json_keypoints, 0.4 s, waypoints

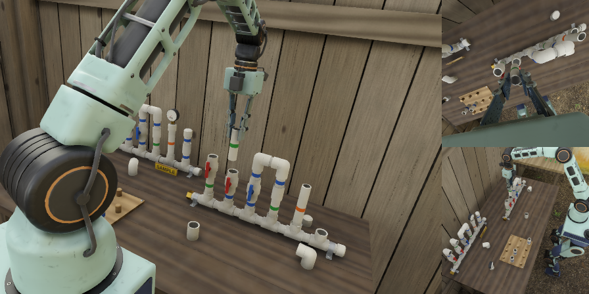R 582 -23 293, -2 -1 -100, -12 -99 1, 25. Base. Camera -177 -302 564, 85 36 -37, 43 -89 12
{"arm": {"points": [583.9, -21.6, 413.4, 584.6, -0.8, 293.1, 579.1, -45.3, 293.8]}, "base": [0.0, 0.0, 0.000]}

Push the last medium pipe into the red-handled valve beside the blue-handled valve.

{"arm": {"points": [586.5, -29.2, 392.9, 587.0, -14.5, 272.6, 582.9, -48.1, 273.3]}}
